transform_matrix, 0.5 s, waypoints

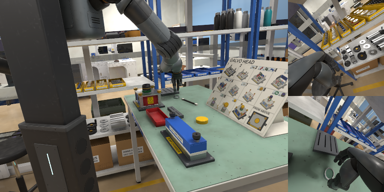R 611 -350 59, -1 0 -100, 100 2 -1, 55, tips 17 11 123, 27 82 125, 6 83 124, -13 40 67. L 301 375 88, 0 -1 -100, -71 -70 1, 12, tips 16 -32 123, 25 -61 124, 6 -61 125, -13 -40 67. Base. Camera -589 -522 377, 91 31 -28, 30 -95 -8
right matrix: -0.022 1.000 -0.011 0.611 1.000 0.022 -0.004 -0.350 -0.004 -0.011 -1.000 0.059; gripper: 0.055; thumb: 0.017 0.011 0.123; index: 0.027 0.082 0.125; middle: 0.006 0.083 0.124; ring: -0.013 0.040 0.067
left matrix: 0.702 -0.712 0.001 0.301 -0.712 -0.702 -0.013 0.375 0.010 0.009 -1.000 0.088; gripper: 0.012; thumb: 0.016 -0.032 0.123; index: 0.025 -0.061 0.124; middle: 0.006 -0.061 0.125; ring: -0.013 -0.040 0.067
base: 0.000 0.000 0.000

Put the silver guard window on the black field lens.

right matrix: -0.022 1.000 -0.003 0.613 1.000 0.022 -0.004 -0.351 -0.004 -0.003 -1.000 0.017; thumb: 0.017 0.012 0.123; middle: 0.006 0.082 0.124
left matrix: 0.702 -0.712 0.000 0.301 -0.712 -0.702 -0.013 0.375 0.009 0.009 -1.000 0.088; middle: 0.006 -0.061 0.124
